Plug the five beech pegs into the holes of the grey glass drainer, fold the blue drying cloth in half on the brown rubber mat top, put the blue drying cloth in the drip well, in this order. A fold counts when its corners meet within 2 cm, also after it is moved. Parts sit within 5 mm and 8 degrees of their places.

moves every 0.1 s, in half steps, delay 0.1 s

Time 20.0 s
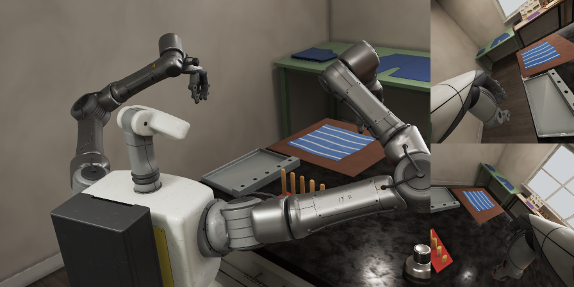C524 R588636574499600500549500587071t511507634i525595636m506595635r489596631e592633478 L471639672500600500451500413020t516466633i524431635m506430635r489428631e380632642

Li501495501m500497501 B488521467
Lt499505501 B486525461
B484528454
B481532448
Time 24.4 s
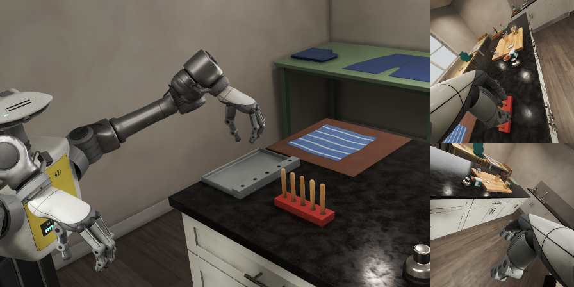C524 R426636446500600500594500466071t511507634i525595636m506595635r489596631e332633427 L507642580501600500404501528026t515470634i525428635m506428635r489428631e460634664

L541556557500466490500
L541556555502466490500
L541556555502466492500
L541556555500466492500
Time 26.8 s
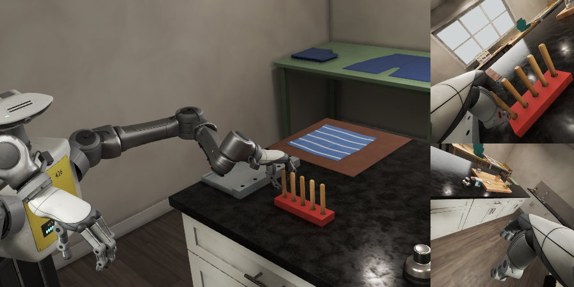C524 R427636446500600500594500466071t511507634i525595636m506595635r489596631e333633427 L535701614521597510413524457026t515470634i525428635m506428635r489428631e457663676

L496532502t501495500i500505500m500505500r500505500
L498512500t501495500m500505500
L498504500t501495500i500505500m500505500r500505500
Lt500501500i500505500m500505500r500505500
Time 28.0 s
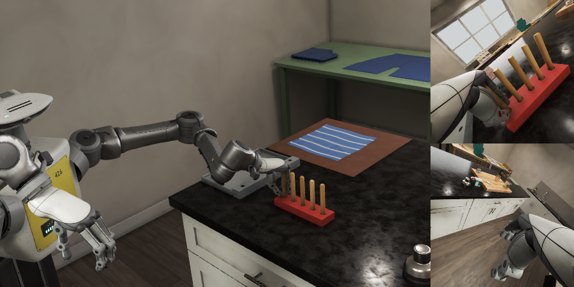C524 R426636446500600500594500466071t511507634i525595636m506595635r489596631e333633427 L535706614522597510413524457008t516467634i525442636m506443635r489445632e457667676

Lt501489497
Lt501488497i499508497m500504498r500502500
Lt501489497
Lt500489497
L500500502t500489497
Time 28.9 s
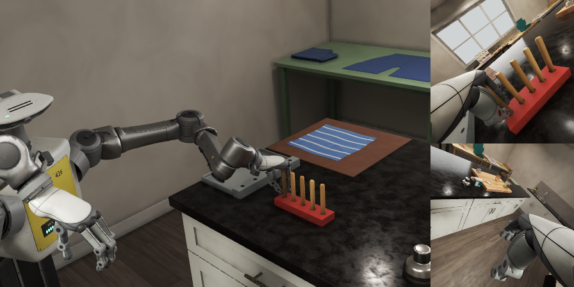C524 R427636446500600500594500466071t511507634i525595636m506595635r489596631e333633427 L535703614522597510413524457006t516465634i525443635m507443635r489448631e457665676

L482454512502514500500t500489497
L476476516500526500500t500489497
L470494523498532500500t500489497m500503499
L464502527498534500500t500489497
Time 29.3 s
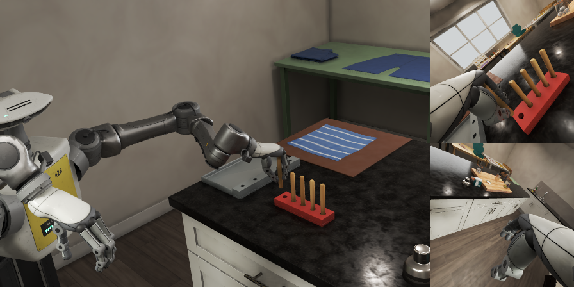C524 R426636446500600500594500466071t511507634i525595636m506595635r489596631e332633427 L532693616523597509409525467006t516465634i525443635m507443635r489448631e454659682

L460504525500534500500t500489497
L460504525500534500500t500489497
L460504525498534500500t500489497
L462504527498536502500t500489497i498507497
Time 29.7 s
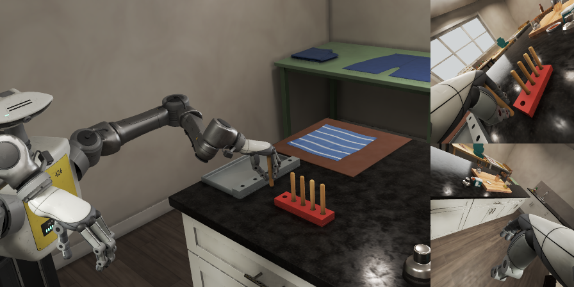C524 R427636447500600500594500466071t511507634i525595636m506595635r489596631e332633427 L524694621525597503404525491006t516464634i525442636m507443635r489448631e443655696

L462506527500536502500t500489497
L460506527500534500500t500489497
L460504525498534500500t500489497
L462504525498534500500t499489497
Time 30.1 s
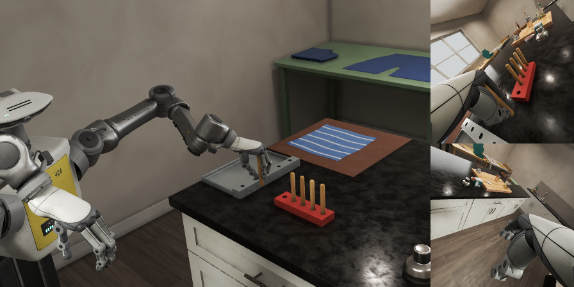C524 R427636447500600500594500466071t511507634i525595636m506595635r489596631e332633427 L516696626524597497404525516006t516464634i525442635m507443635r489448631e430648707

L462504527498534500500t499489497
L462506527500536502500t499489497
L462506527500536502500t499489497
L464504525498534502500t499489497i499507498
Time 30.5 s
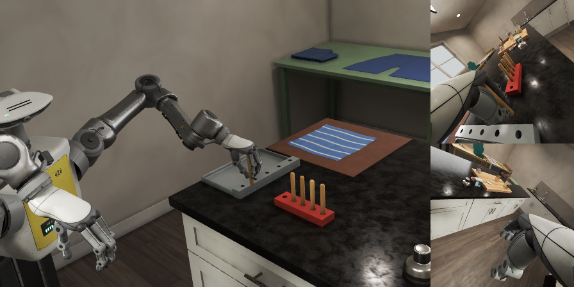C524 R427636447500600500594500466071t511507634i525595636m506595635r489596631e332633427 L508697631522597491412524541006t516464634i525442635m507443635r489448631e417639714

L470502521498526500500t499489497
L478502514500518500500t499489497
L488500508500510500500t499489497m499504498
Lt499489497
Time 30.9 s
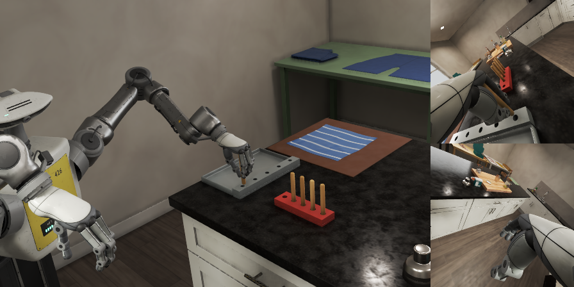C524 R426636447500600500594500466071t511507634i525595636m506595635r489596631e333633427 L501698635520597486422524558006t516464634i526442636m507442636r489448631e409632715

Lt499489497
Lt499490497
Lt499490496
Lt499490496
Lt499490497
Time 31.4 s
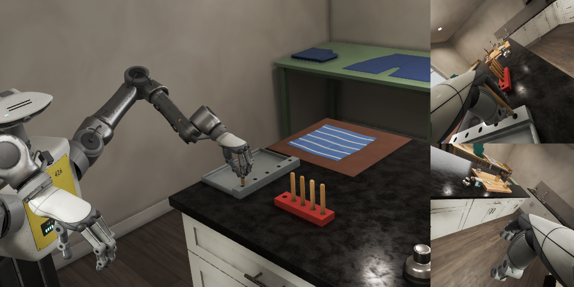C524 R427636447500600500594500466071t511507634i525595636m506595635r489596631e333633427 L501698636520597485423524559005t516464634i526442636m506443635r489448631e409632716

Lt498490497i498507497
Lt498490497
L496498498t498490497
Lt498490497
Lt498490497
Lt498490497
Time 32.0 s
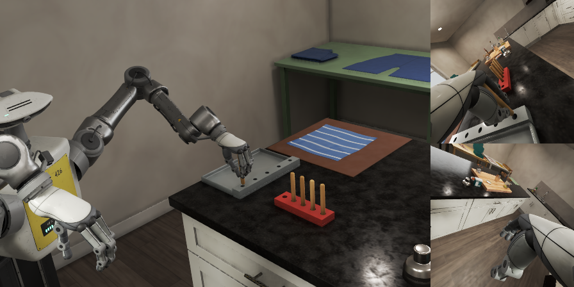C524 R427636447500600500594500466071t511507634i525595636m506595635r489596631e333633427 L501698635520597485423524559005t516464634i526442636m506443635r489448631e409632715

Lt498490497
L496500502t498490497
L492504502t498490497
L492506502t497490497
L494508500t497490497
L496510500t497490497
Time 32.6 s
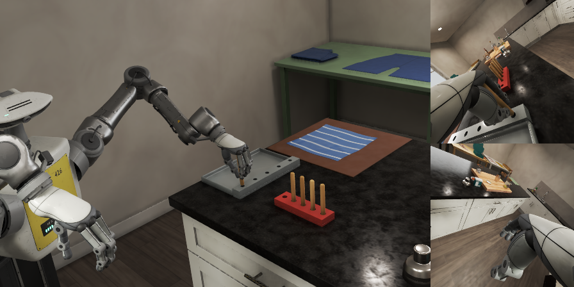C524 R427636447500600500594500466071t511507634i525595636m506595635r489596631e333633427 L500699636520597485423524559005t516464634i526442636m506443635r489448631e408632716

L498512500t497490497
L500512500t497490497
L500512500t497490497
L500510500t497490497
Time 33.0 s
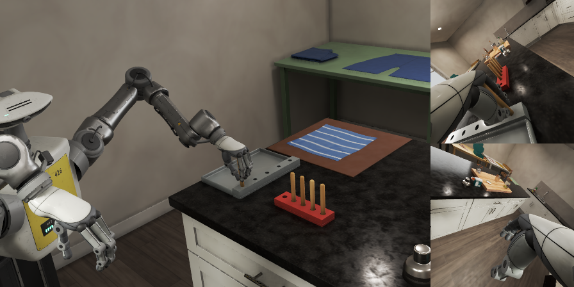C524 R427636447500600500594500466071t511507634i525595636m506595635r489596631e333633427 L500701636520597485423525559005t516464634i526442636m506443635r489448631e409633716

L500508500t497490497
Lt497490497
Lt497490497
Lt496490497
L500508500t498495499i499503499m500501500
L500510500t500499500i500500501m500501500
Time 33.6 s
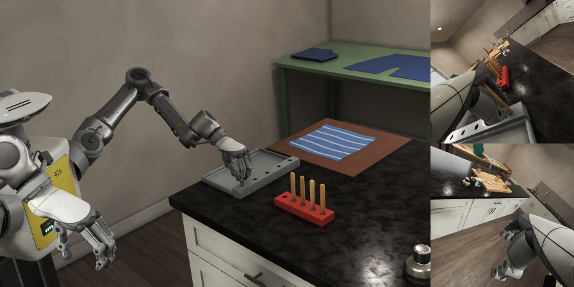C524 R426636446500600500594500466071t511507634i525595636m506595635r489596631e333633427 L500702636520597485423525559005t516464634i526443636m506443635r489448631e410633716

L498514500t500501500i500499500m500499500r500499500
L498516502
L500518502t500501500i500499499m500498500r500498500
L500518500i500498500r500498500
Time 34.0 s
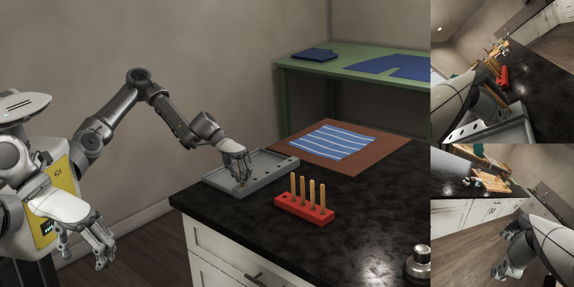C524 R426636446500600500594500466071t511507634i525595636m506595635r489596631e333633427 L500703636520597485423525559008t516466634i526441636m506442635r489447631e410634716

L498520500t499504500i500494500m500494500r500494500
L498522502t499509500i500488500m500488500r500491500
L500524502t498511500i499486500m500485500r500487500
L500526502t498511500i499487500m501486500r500485500
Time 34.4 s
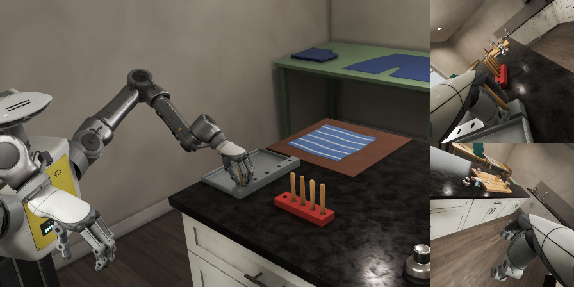C524 R426636446500600500594500466071t511507634i525595636m506595635r489596631e333633427 L500706635520597485423525559023t515472634i526433636m506433635r489440631e411635716

L500526502t498512500i499488500m501488500r500482500
L498532502500500502500t498509500i500491500m500491500r500488500
L500534502t499504500m500495500r500490500
L502534504t500499500
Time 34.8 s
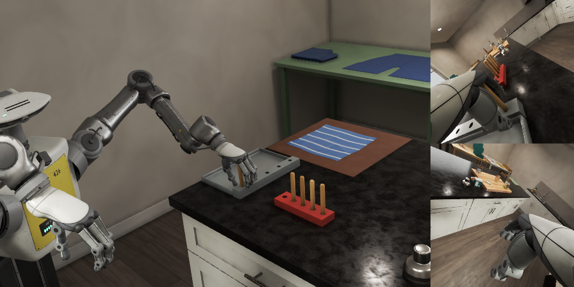C524 R426636446500600500594500466071t511507634i525595636m506595635r489596631e333633427 L500707635520597485423525559050t513485634i525418636m506418635r489421631e411636716

hold
Lt501497500
hold
L502520506500496502500t501495500i500504500m500504500r500504500
L502496506500490502500t501493500i500508500m500507500r500507500
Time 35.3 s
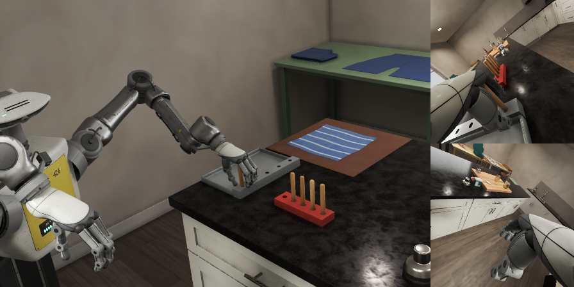C524 R426636446500600500594500466071t511507634i525595636m506595635r489596631e333633427 L500707635520597485423525559048t513482634i525417636m506418635r489417631e411636716

L504464502500484502500t502490500i500506500
L500426500500478500500t501495500i500506500m500505500r500505500
L494402500500476498500t501496500i500505500m500505500r500505500
L492398498502476498500t500499500i500502500m500501500
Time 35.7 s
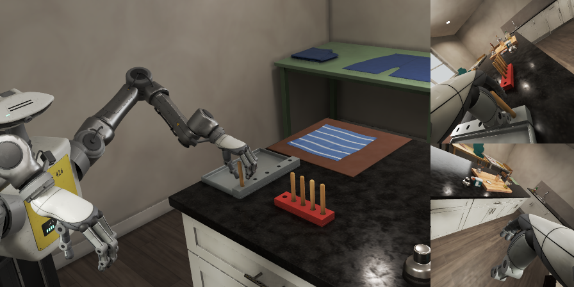C524 R427636447500600500594500466071t511507634i525595636m506595635r489596631e333633427 L501697636521597488416524548032t515473634i525425636m506425635r489425631e409633716

L500404494502474500500t500494499i500504499m500502499
L514412488500472502500t500498500i500501500m500501500
L528430480500470502500t500498500i500503500
L540458471500466502500t500495499i499504499m500502500e584544475
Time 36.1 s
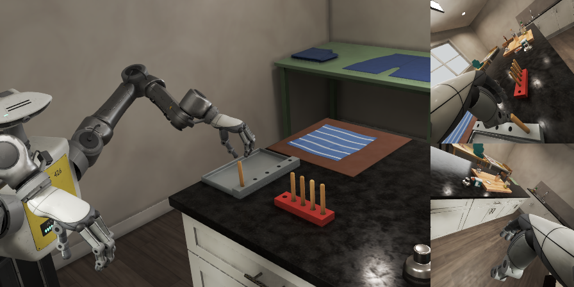C524 R426636446500600500594500466071t511507634i525595636m506595635r489596631e333633427 L503677634523597492408524530025t515470634i525429635m506428635r489428631e409630715

L551484463500464502500t500501500i500499500m500501500
L561498455502464500500i500498500
L565506451502464500500m500499500
L567510449500464502500
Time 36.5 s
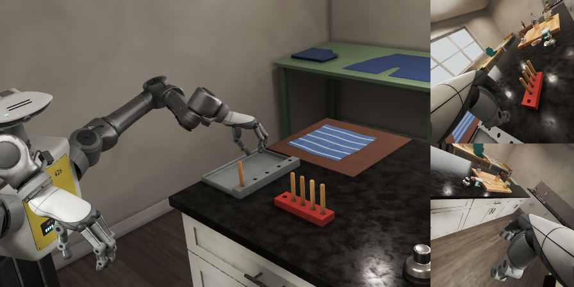C524 R427636447500600500594500466071t511507634i525595636m506595635r489596631e333633427 L515673626522598498403522504025t515470634i525429635m506429635r489428631e429640706

L567510449500464502500
L567510449502464500500e588528402
L567510451502464500500e578522399
L567508451502466500500
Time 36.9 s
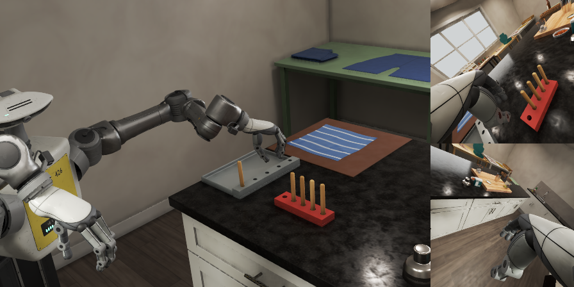C524 R427636447500600500594500466071t511507634i525595636m506595635r489596631e332633427 L529675615519598504404520478026t515471634i525429635m506428635r489428631e450649688

L557508455502470500500
L543506465500476500500
L528504480500484498500
hold
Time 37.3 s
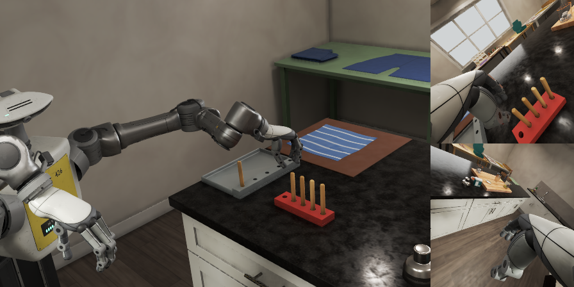C524 R427636446500600500594500466071t511507634i525595636m506595635r489596631e332633427 L540677607516598508411518459026t515471634i525429635m506428635r489428631e461652668

hold
hold
L498500502500500500500
L500500500
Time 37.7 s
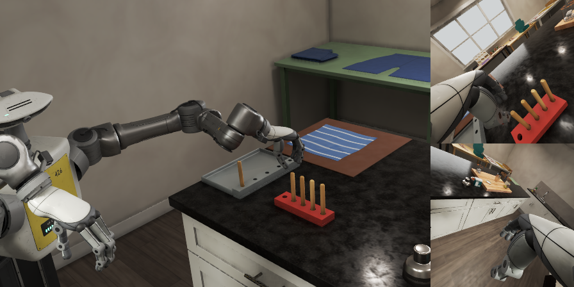C524 R426636446500600500594500466071t511507634i525595636m506595635r489596631e332632427 L541677606517598508412519457026t515471634i525429635m506428635r489428631e462653665

hold
hold
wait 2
L498498504
hold
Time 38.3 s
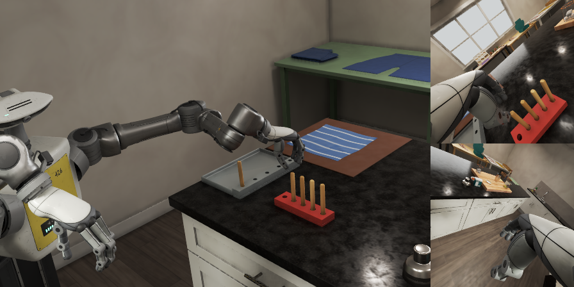C524 R426636446500600500594500466071t511507634i525595636m506595635r489596631e332633427 L541677606517598508412519457026t515471634i525429635m506428635r489428631e463653665

hold
L498500502
hold
L498502502
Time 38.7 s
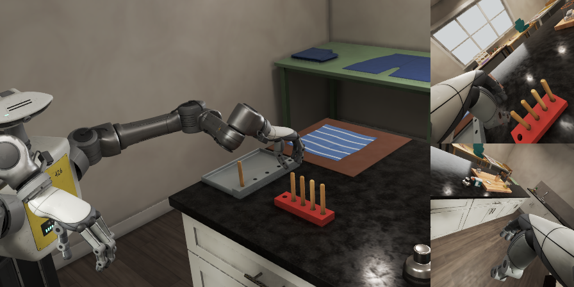C524 R427636446500600500594500466071t511507634i525595636m506595635r489596631e332633427 L541677606517598508412519457026t515471634i525429635m506428635r489428631e462653665

L498520502502500498500
L500544500502500496500
L500566500502502496500
L498576502e498538504
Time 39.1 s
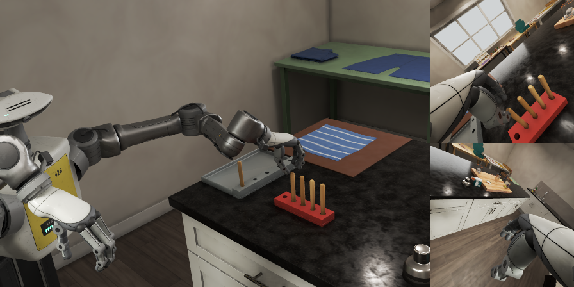C524 R426636446500600500594500466071t511507634i525595636m506595635r489596631e332633427 L542684606519598509412521458026t515471634i525429635m506428635r489428631e462656666

L496578502500500496500e498532504
L496576502
L498566502500500498500
L498552502502500498500t500498500i500501500m500501500r500502500
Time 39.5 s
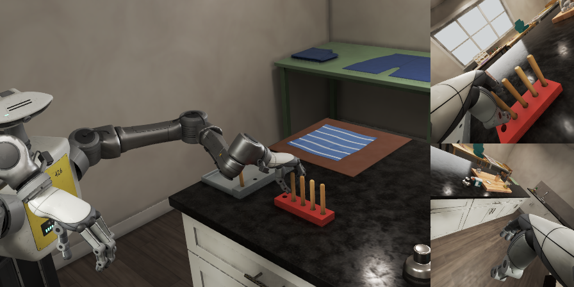C524 R426636446500600500594500466071t511507634i525595636m506595635r489596631e332633427 L541701606521597510412523458026t515471634i525429635m506428635r489428631e462663667

L498530502t501495500i500505500m500505500r500505500
L498512500r500505500
Lt501496500i500505500m500505500r500505500
L498502502t500501500i500505500m500505500r500505500
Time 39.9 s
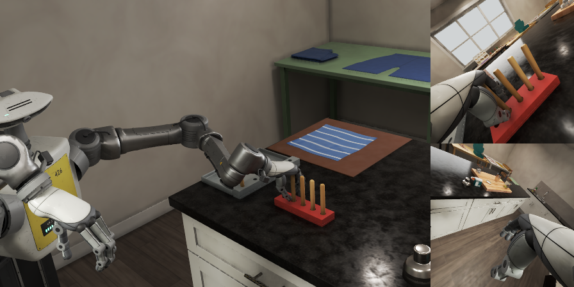C524 R426636446500600500594500466071t511507634i525595636m506595635r489596631e332632427 L542706606522597511412524458019t516467634i525433635m506432635r489433631e461667667

Lt500502500i500505500m500505500r500505500
Li500505500m500505500r500505500
Li500505500m500505500r500505500
Li500505500m500505500r500505500
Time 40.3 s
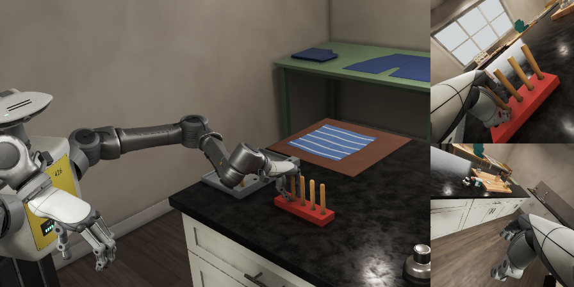C524 R426636446500600500594500466071t511507634i525595636m506595635r489596631e332633427 L542706606522597510412524458014t515469634i525439636m506438635r489439631e461668667

Li500506500m500505500r500505500
Lt500498500i500502500m500501500
Lt501493499i499503498m500500499r500504500
Lt501489498i499504498m500501499
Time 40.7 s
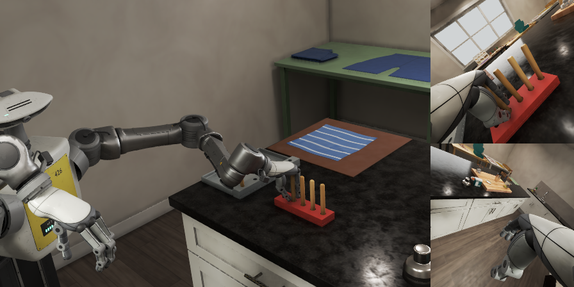C524 R426636446500600500594500466071t511507634i525595636m506595635r489596631e332633427 L542706606522597510412524458010t515468634i525443636m506442635r489444632e461668667

Lt501488497i499506497m500502499
Lt501489497
Lt501488497i498508497m500504499r500502500
Lt501489497
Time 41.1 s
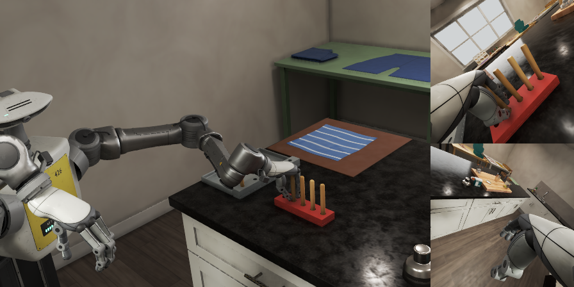C524 R426636446500600500594500466071t511507634i525595636m506595635r489596631e332633427 L541706606522597510412524458007t516466634i525443635m506443635r489447632e461668667

Lt501489497
Lt501489497
Lt501489497
L498484502t500489497
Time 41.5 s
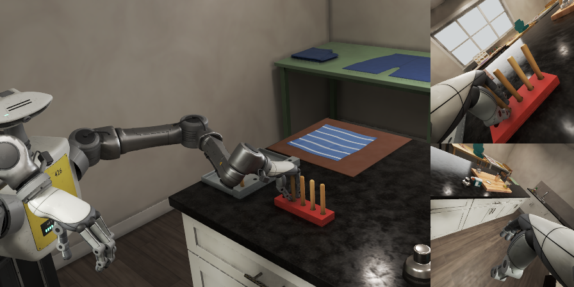C524 R426636446500600500594500466071t511507634i525595636m506595635r489596631e332633427 L542706606522597510412524458006t516466634i525443635m507443635r489448632e461668667

L498462504t500489497
L496444506t500492498i499505498m500502498
L490436510t500492498m500502499
L484452520500510500500t500492498e488470528
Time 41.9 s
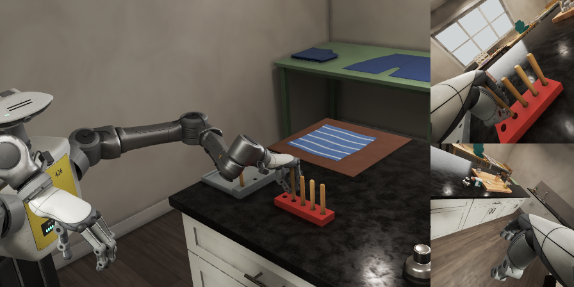C524 R427636446500600500594500466071t511507634i525595636m506595635r489596631e332633427 L541700607522597510412524459006t516466634i525443635m507443635r489448632e461665668

L480474528500524500500t500492498
L475492538498532500500t500491497i499506498m500503498
L469500543498534500500t500492498
L465504547500534500500t500490497
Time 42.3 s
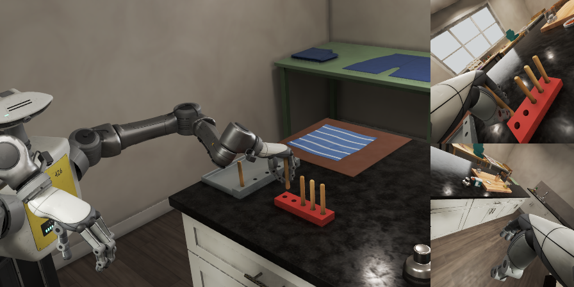C524 R427636446500600500594500466071t511507634i525595636m506595635r489596631e332633427 L537693613523597506406524475006t516465634i525443635m507443635r489448632e456660679

L465506547500534500500t500489497i499507498m499504498
L467506545498536502500t500489497
L467506545498536502500t500489497
L467504547498534500500t500489497
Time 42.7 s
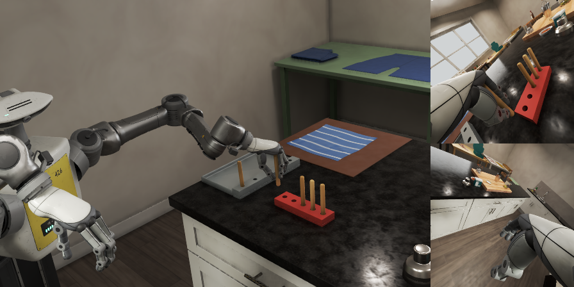C524 R427636446500600500594500466071t511507634i525595636m506595635r489596631e332633427 L530695622524597500403524500006t516465634i526443636m506443635r489448632e444656695

L467504547500534500500t500489497
L467504545500534500500t500490497
L467504545498534500500t499490497i498507497
L467504547498534502500t499490497
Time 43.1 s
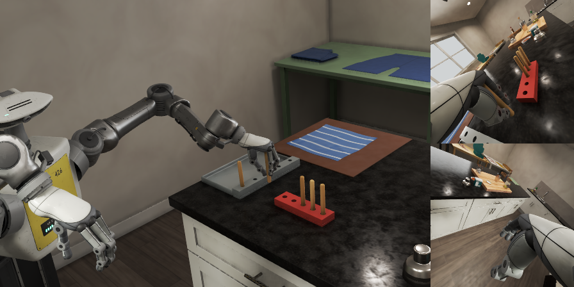C524 R427636447500600500594500466071t511507634i525595636m506595635r489596631e332633427 L523696632524597494406524525005t516465634i526443636m506443635r489448632e430648707

L467504547500534502500t499490497
L467506545500534500500t499490497
L469506543498534500500t499490497
L473504538498528502500t499490497
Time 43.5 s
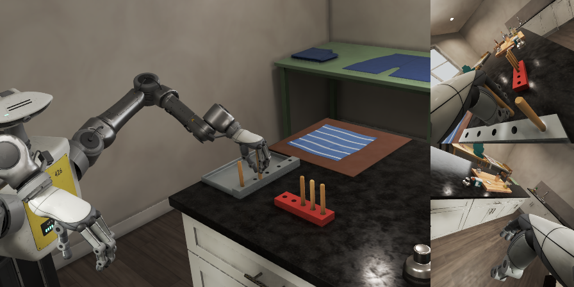C524 R427636447500600500594500466071t511507634i525595636m506595635r489596631e332633427 L516698641521597489416524549005t516465634i526443636m506443635r489448632e417639713

L478500528500522502500t499490497
L488500514500512500500t499490497
L494500504500504500500t499490497
Lt499493498i498505498m500503499
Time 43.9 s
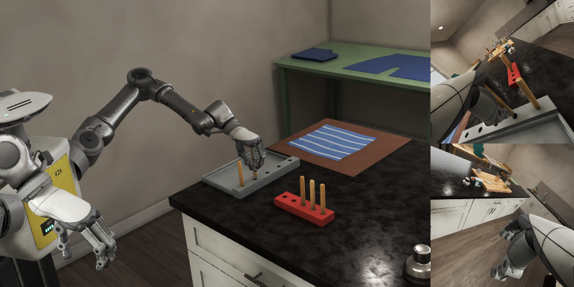C524 R427636447500600500594500466071t511507634i525595636m506595635r489596631e332633427 L513698646519597485423525559005t516465634i526443636m506443635r489448632e412633715

Lt499493498
Lt498493498
Lt498493498
Lt498493498
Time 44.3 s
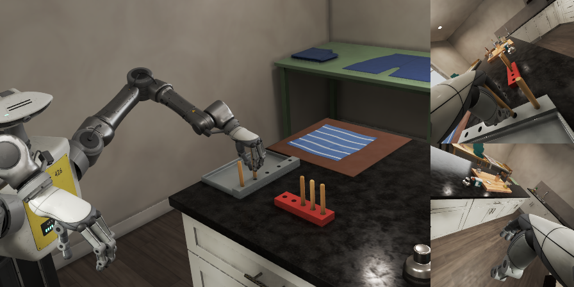C524 R427636447500600500594500466071t511507634i525595636m506595635r489596631e332633427 L512698646519597485423524559006t516465634i525443636m506444635r489448632e412633715

Lt498493498
Lt498493498
L498496498t498493498
Lt498493498
Lt498493498i499505498
Lt498493498
Lt498493498
L498500500t498493498
L496502498t498493498
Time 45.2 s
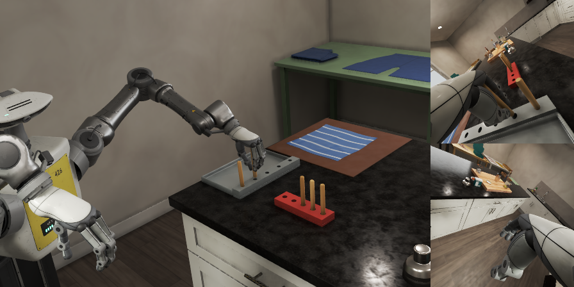C524 R427636447500600500594500466071t511507634i525595636m506595635r489596631e332633427 L513698646519597485423524559006t516465634i525443636m506444635r489448632e412633715

L496506498t497493498
L496508498t497493498
L498508500t497493498
L498510500t497493498
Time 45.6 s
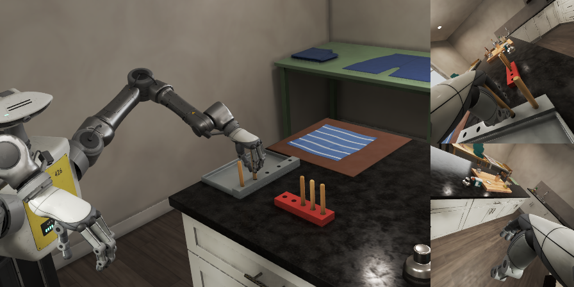C524 R427636447500600500594500466071t511507634i525595636m506595635r489596631e332633427 L512700646519597485423524559006t516465634i525443636m506444635r489448632e412634715

L498512500t497493498
L500512500t497493498
L500510500t497492498m500503498
Lt497491497i499505498
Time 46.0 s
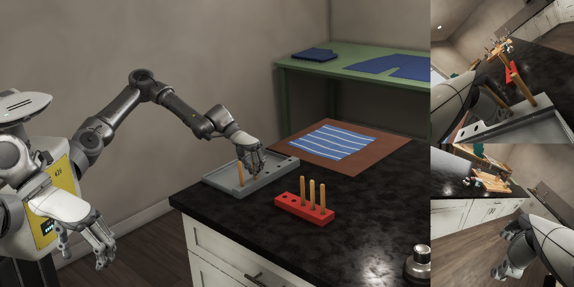C524 R426636447500600500594500466071t511507634i525595636m506595635r489596631e332633427 L512702646519597485423524559006t516466634i525443635m506444635r489448632e413635715

Lt497489497i499506498
Lt497489497
Lt497489497
L498506500t498493498i499503499m500502499
L498508500t500499500i500501500m500501500
L500510500t500501500i500499500m500499500r500499500
